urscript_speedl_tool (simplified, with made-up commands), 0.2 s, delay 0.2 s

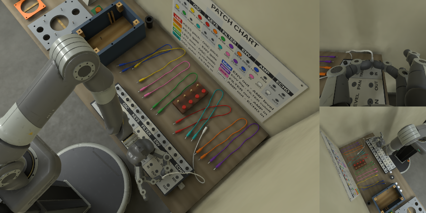R -9 1080 71, 63 28 -72, -75 1 -66, 3, tips 0 -16 158, 30 93 176, 0 10 161, -30 94 177. Base. Camera 1184, -2 95 32, 100 2 0

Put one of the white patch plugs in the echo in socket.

speedl(in_tool([-0.011, 0.000, -0.002, 0.00, 0.03, -0.01]), a=5)
rq_move(255)
set_thumb([0.000, 0.000, 0.000])
set_index([0.000, 0.008, 0.001])
set_middle([0.000, 0.000, 0.000])
set_ring([0.000, 0.005, -0.002])
set_base([0.000, 0.000, 0.00])
